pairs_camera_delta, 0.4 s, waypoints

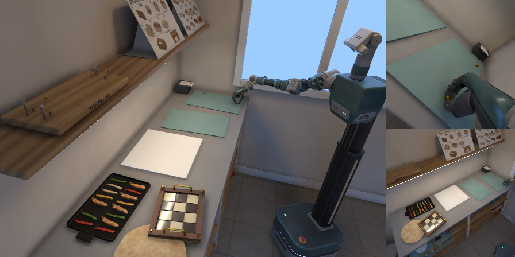R 357 -213 2204, -4 85 53, -98 -13 15, 10, tips 15 34 125, 24 59 125, 6 59 125, -10 40 62, -21 39 56. Base. Camera 1009, 3 -84 -53

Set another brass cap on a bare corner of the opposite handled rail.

position x=-4 y=-11 z=-6 rotation rx=+0.0 ry=+0.0 rz=+0.1 grip=-10 thumb thumb_x=+1 thumb_y=+14 thumb_z=-4 index index_x=-1 index_y=-6 index_z=-2 middle middle_x=+0 middle_y=-5 middle_z=-3 ring ring_x=+0 ring_y=+0 ring_z=-4 little little_x=+0 little_y=+0 little_z=-3 | base forward=+0 left=+0 turn_left=+0.0
